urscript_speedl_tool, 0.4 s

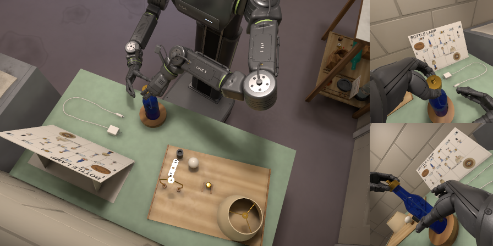R -163 984 581, 68 3 -73, -73 -1 -68, 81, tips 13 -9 104, 18 87 105, 3 88 105, -10 88 102, -24 86 87. L -125 878 507, -45 87 21, 43 0 90, 33, tips 12 -15 105, 20 -61 105, 5 -61 105, -8 -36 47, -18 -35 42. Base. Camera 1126, 2 92 39, 100 -2 0

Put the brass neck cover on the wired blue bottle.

speedl(in_tool([0.000, 0.000, 0.000, 0.00, 0.00, 0.00]), a=5) # right
rq_move(0) # right
set_thumb([0.000, 0.000, 0.000]) # right
set_index([0.000, 0.000, 0.000]) # right
set_middle([0.000, 0.000, 0.000]) # right
set_ring([0.000, 0.000, 0.000]) # right
set_little([0.000, 0.000, 0.000]) # right
speedl(in_tool([0.000, 0.000, 0.000, 0.00, 0.00, 0.00]), a=5) # left
rq_move(131) # left
set_thumb([0.000, 0.020, 0.001]) # left
set_index([0.001, -0.015, 0.000]) # left
set_middle([0.000, -0.015, 0.001]) # left
set_ring([0.000, 0.000, 0.000]) # left
set_little([0.000, 0.000, 0.000]) # left
set_base([0.000, 0.000, 0.000])
